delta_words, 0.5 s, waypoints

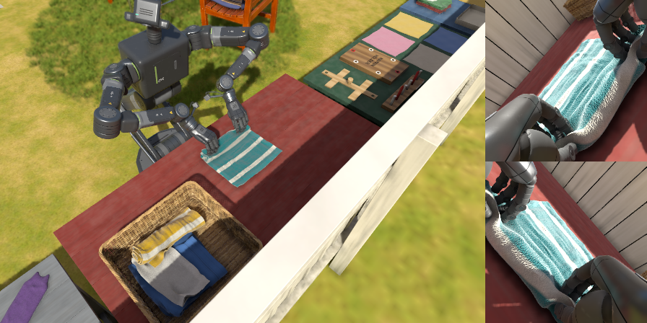R -126 1143 964, 15 98 -14, 90 -19 -39, 5, tips 18 43 123, 21 64 126, 4 63 125, -12 56 121, -28 59 109. L -7 1143 1091, 15 98 -14, -42 19 88, 8, tips 16 -41 122, 20 -65 126, 4 -64 125, -13 -58 121, -27 -59 110. Base. Camera 1951, 1 79 61, 100 -2 0

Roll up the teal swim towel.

R left 18 up 27 away 14 tipaway 10 tipleft 11 close 5t502530483i499478492m500491497r500497499l500500500 L left 15 up 27 away 17 tipaway 10 tipleft 10 close 8t503473485i499524491m500509497r501504499l500500500 B500500500
